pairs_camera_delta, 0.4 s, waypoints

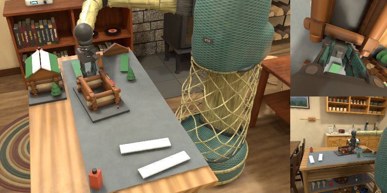R -284 -111 1505, 1 82 57, -88 27 -38, 31. Base. Camera 851, -1 -82 -57

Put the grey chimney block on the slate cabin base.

position x=+0 y=+0 z=+0 rotation rx=+0.1 ry=+0.4 rz=+0.2 grip=+15 | base forward=+0 left=+0 turn_left=+0.0
